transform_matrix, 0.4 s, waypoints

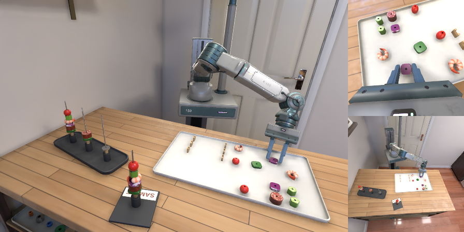R 621 256 22, 50 -29 -82, -50 -87 0, 32. Camera 1259 -88 471, -90 -5 -42, -7 100 3
matrix: 0.708 -0.496 0.502 0.621 -0.405 -0.868 -0.287 0.256 0.579 0.000 -0.816 0.022; gripper: 0.032

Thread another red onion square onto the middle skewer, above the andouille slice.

matrix: 0.708 -0.496 0.502 0.621 -0.405 -0.868 -0.287 0.227 0.578 0.000 -0.816 0.074; gripper: 0.031
